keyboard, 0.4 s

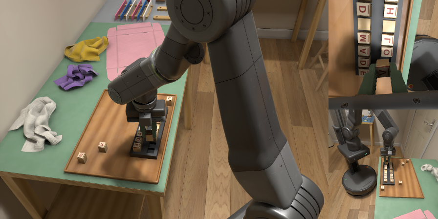R -82 674 605, 0 100 0, 100 0 -2, 21. Base. Camera 1552, -4 69 72, 100 5 0

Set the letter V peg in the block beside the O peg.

> d4 f1 s3 e7 x21
